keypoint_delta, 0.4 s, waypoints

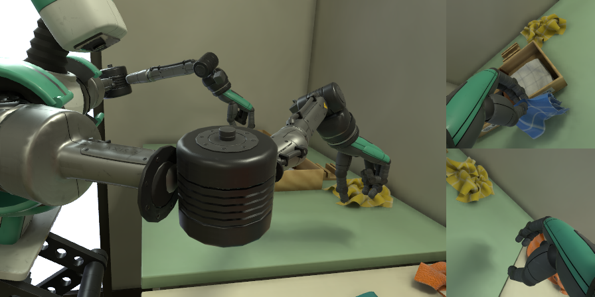R 279 261 667, 9 100 3, 93 -9 36, 45, tips 14 17 124, 24 77 125, 7 77 125, -10 40 66, -21 39 60. L 57 233 1017, -2 100 -1, -98 -2 -21, 0, tips 16 -45 121, 23 -59 125, 6 -57 124, -10 -43 56, -22 -42 51. Base. Camera 377, 1 26 97, 100 -4 0

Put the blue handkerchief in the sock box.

R500499500496500498504499502t500500500i500500500m500500500r500500500l500500500 L642578529465494495465500494t501492497i499506498m500505498r500500500l500500500 B500500500
